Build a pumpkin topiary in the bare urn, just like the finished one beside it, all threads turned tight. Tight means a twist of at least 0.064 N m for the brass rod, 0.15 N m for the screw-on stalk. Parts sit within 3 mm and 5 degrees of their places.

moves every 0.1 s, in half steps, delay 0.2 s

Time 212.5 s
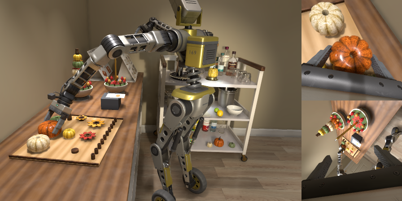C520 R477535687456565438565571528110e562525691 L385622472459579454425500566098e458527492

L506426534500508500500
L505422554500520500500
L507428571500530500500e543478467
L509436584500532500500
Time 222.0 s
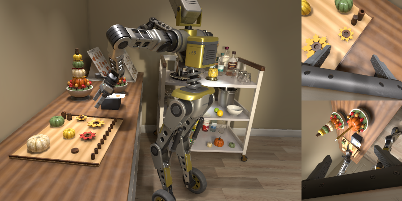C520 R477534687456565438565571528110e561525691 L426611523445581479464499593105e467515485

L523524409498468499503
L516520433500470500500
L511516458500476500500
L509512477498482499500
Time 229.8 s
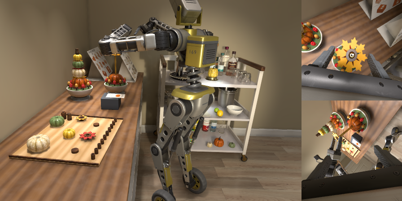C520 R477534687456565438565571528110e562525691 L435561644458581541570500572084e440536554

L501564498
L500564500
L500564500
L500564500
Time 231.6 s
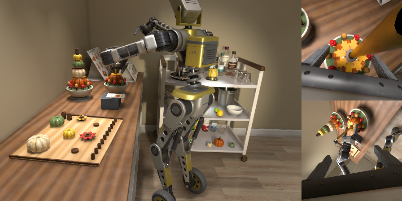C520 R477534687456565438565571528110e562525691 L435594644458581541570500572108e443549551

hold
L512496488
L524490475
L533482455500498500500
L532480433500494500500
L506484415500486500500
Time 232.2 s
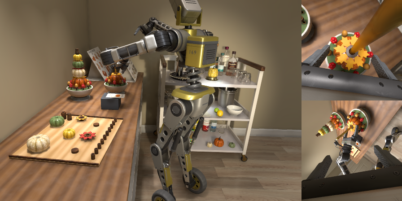C520 R477534687456565438565571528110e562525691 L438592640458581541570500572108e442548547

L471488402500478500500
L454490397500476500500e503470411
L451492397500474500500e507462413
L452492400499474502500
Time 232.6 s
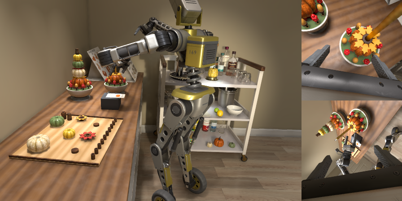C520 R477535687456565438565571528110e562525691 L437588621453581536560500580108e442544530

L452492400497474501500
L452492400498474499500
L453490398500474500500
L455492399500474500500
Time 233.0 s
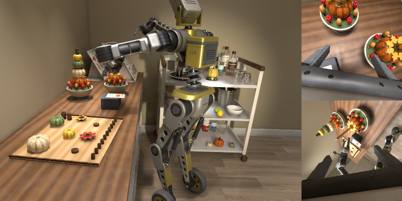C520 R477534687456565438565571528110e562525691 L426586598446581525544501590108e446536511

L455492399499474502500
L456494398499474502500
L458494397500474500500
L459496395500474500500
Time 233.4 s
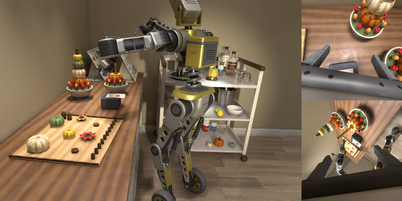C520 R477534687456565438565571528110e562525691 L416585576442580514525501597108e455527496

L462498394499474502500
L465500394499474502500
L467500395500474500500
L468502393500474500500e541474473
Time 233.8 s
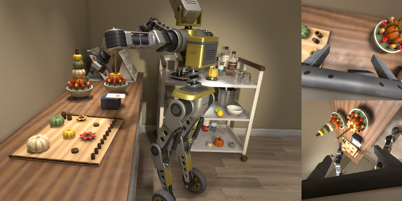C520 R477534687456565438565571528110e562525691 L408584553440580503505501600108e465517486

L470504392500474500500
L472504393500474500500
L473504392499474502496
L476506391499474502500
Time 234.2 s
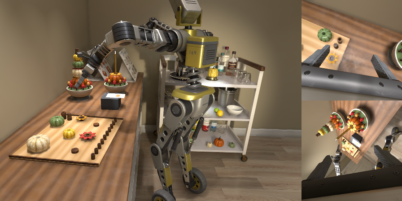C520 R477534687456565438565571528110e562525691 L401584529441580491485500599108e474511481

L479508390500474500500
L480510391500474500500
L482512392499476502500
L484512393499478502500e510500494
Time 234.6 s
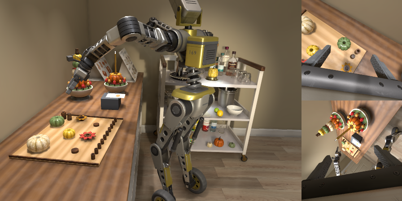C520 R477534687456565438565571528110e562525691 L395586505443580479466500594104e478507479

L484514393500480500497
L484518393500480500500
L485522394500478500500
L485526394500476500500
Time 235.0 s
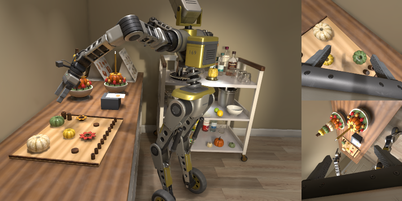C520 R477534687455565438565571528110e562525691 L391589481447579470451500587101e479507479

L487532395499476502500
L488542402499472502500
L490550411500470500497
L491556432500478500500
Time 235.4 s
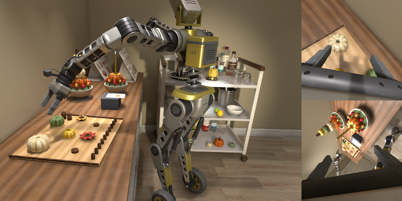C520 R477534687455565438565571528110e562525691 L388596457453579461436500577101e472512481

L493556457498488499500
L497546477
L498532492500498500500
L501516498
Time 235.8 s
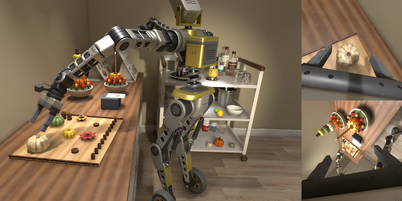C520 R477534687456565438565571528110e562525691 L386607444459579454426500567098e464521487

hold
L500502500
hold
hold
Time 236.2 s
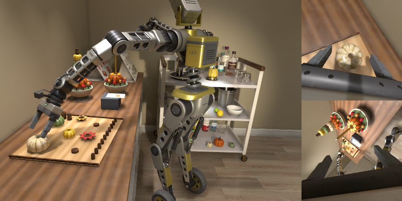C520 R477534687456565438565571528110e562525691 L386610444459579454425500566098e462523488

L499514502500502500500
L499528502
L497544501500502500500
L498550499
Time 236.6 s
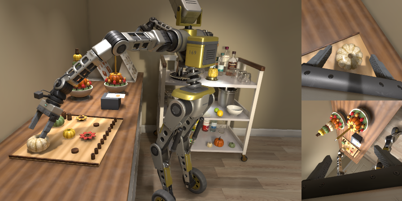C520 R477534687456565438565571528110e562525691 L386613444459579455426500567098e461525489

L498542499
L498528499
L500514500
hold
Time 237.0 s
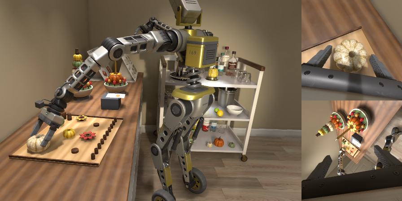C520 R477534687456565438565571528110e562525691 L386622444458579455426500567098e457532494

L500500500
L500500500500502500481
hold
hold
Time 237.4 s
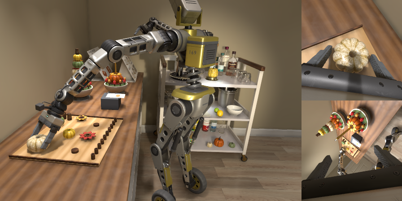C520 R477534687456565438565571528110e562525691 L386623444458579455427500568093e457532494

hold
hold
L500500500500498500495
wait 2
L500484500
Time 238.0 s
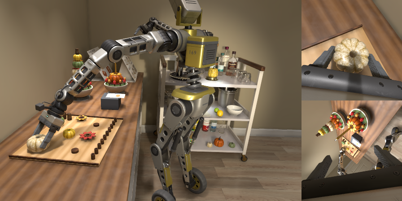C520 R477534687456565438565571528110e562525691 L386623444458579455426500568083e457533494

L501466503500502500500
L503444518500504500500
L506430538500508500500
L504424560500518500500
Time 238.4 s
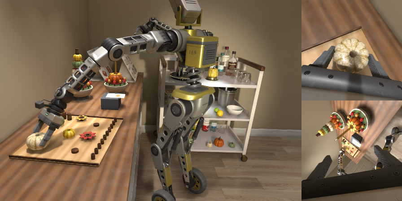C520 R477534687456565438565571528110e562525691 L386618444458579455427500568083e460526490

L505428579500528500500e559448458
L505438591500532500500e554460467
L506446596500530500500e544470477
L508454602500526500500
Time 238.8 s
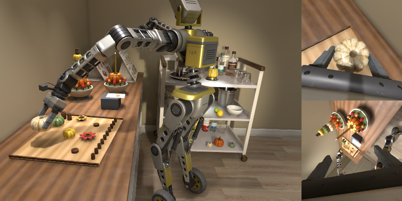C520 R477535687456565438565571528110e561525691 L387602459452579462438500579083e472514481

L508458605500522500500
L509462603500520500500
L509464603501520498500
L508466605501522498500
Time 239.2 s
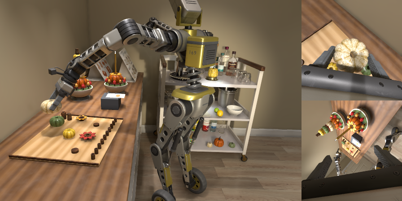C520 R477534687456565438565571528110e561525690 L389592481445579471454500589083e478510479

L510468606500524500500
L512470607500524500500
L514468608500526500500
L515468606500526500500
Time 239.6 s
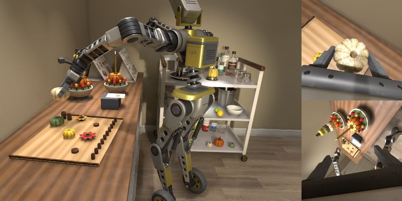C520 R477534687456565438565571528110e561525690 L391584504441579481470500595083e477509479

L516468604502526501500
L517468605502526501500
L520468604500526500500
L522468605501526498500
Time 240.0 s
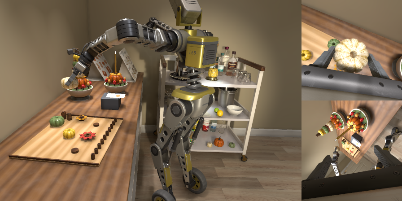C520 R477534687456565438565571528110e561525691 L395577528439579493489500599083e474511481

L524466605501526498500
L525466603500526500500
L527468604500526500500
L530468603500526500500
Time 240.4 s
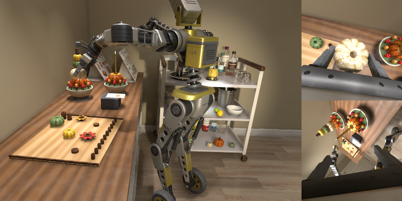C520 R477534687456565438565571528110e561525691 L400570551439579506509500600083e466516486

L531468602500526500500
L533466603502526501500
L534466601502526501500e450530559
L536468600500526500500e452522567
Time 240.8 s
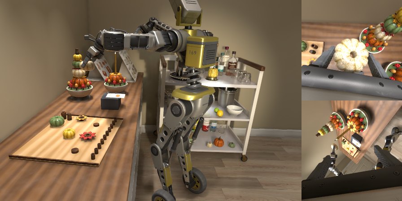C520 R477534687456565438565571528110e561525691 L407562574441579517529500596083e455525496

L538468601500526500500e454522575
L539468599500522500500
L537468598500518500500
L538468597500516500500
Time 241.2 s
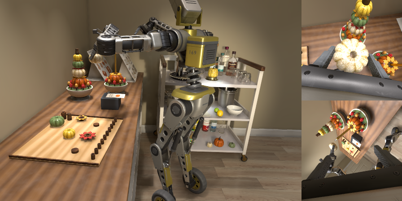C520 R477535687456565438565571528110e562525691 L415555596446579529547500588083e445530513

L540468598502516501500
L542468599502518501500
L542470599500522500500e489490598
L542470599500524500500e494484585
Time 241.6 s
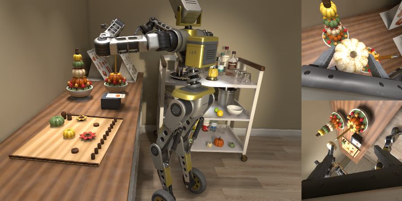C520 R477535687456565438565571528110e562525691 L424548618450579535558500582083e439532535

L539472595500528500500
L533482575502528501500
L522492550503526499500
L512496528503518499500
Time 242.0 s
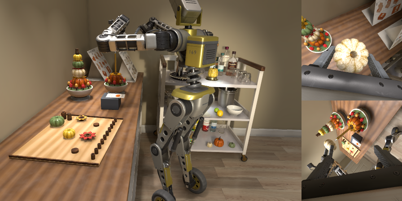C520 R477534687456565438565571528110e562525691 L433542639458579544572500569083e439529552

L506500513500512500500
hold
hold
hold
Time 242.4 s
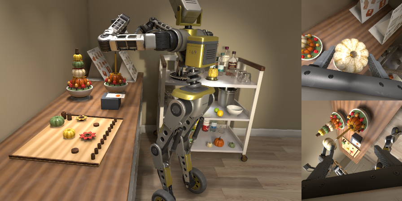C520 R477535687456565438565571528110e562525691 L435542644464579549580500559083e439529554

L499506497503500495500
L498516499505500491500
L498528499
L500536500501500498500
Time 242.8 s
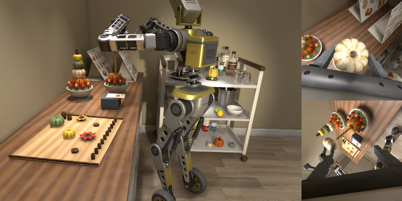C520 R477534687456565438565571528110e562525691 L435543644466579551581497559083e439530552

L500538500
L500540500
L500552500
L500562500
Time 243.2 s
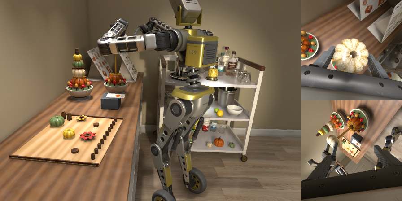C520 R477534687456565438565571528110e562525691 L435550644467579551580495559083e439535550

L500568500
L501568498
L501568498
L502568501e504522489
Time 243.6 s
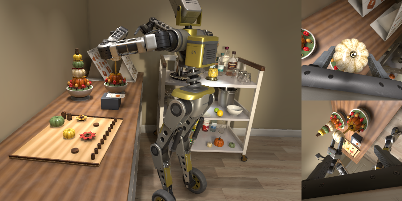C520 R477534687456565438565571528110e562525691 L435564644467579551580495559083e440542547

L500566500
L500560500
L500546500
L500532500
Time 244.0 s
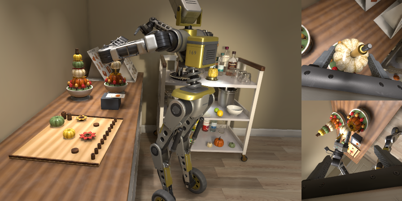C520 R477535687456565438565571528110e562525691 L435579644467579551580495559083e442547545

L501516498
hold
L500500500
hold
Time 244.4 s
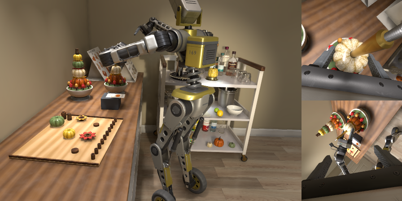C520 R477534687456565438565571528110e562525691 L435585644467579551580495559083e442549545

L500500500498500499516
hold
hold
hold
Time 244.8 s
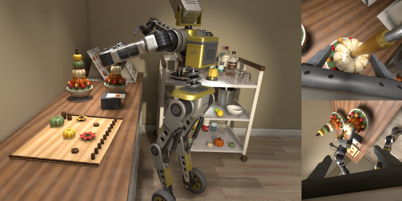C520 R477534687456565438565571528110e562525691 L435585644467580551580495559099e442549545

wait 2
L509496489
L519490472
L527486446500498500500
L530486425501494498500
L512500408500482500500
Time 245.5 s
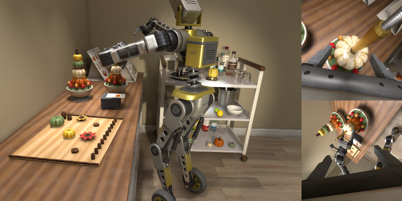C520 R477535687456565438565571528110e562525691 L438584640467580551580495559099e442548540

L489516396498472499500
L475522393498470499500e515474411
L473522392498470499500
L475522393498470499500
